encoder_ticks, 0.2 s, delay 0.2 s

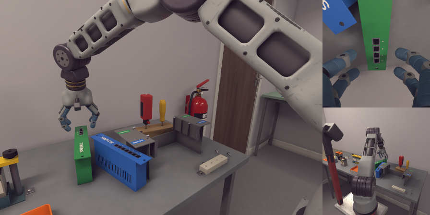R joints -24 45 71 -14 50 -44, 995 255 137, 30 -8 -95, 24 97 -1, 62, tips 18 -39 147, 18 39 147, -18 39 147, -18 -39 147. Torso joints 379. Base. Camera 336 412 377, 74 -61 -27, -63 -78 3
1779,2565,2855,1885,2622,1543,62,18,-39,147,18,39,147,-18,39,147,-18,-39,147,379,0,0,2048

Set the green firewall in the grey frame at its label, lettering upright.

1779,2570,2856,1885,2616,1545,62,18,-39,146,18,39,147,-18,39,147,-18,-39,147,379,0,0,2048
